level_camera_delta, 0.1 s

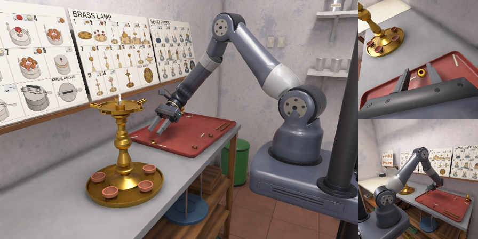R -99 361 961, -55 61 -57, -72 -1 69, 45. Base. Camera 427, 0 31 95, 100 0 0

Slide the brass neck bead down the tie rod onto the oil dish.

R501504504500500500500 B500500500
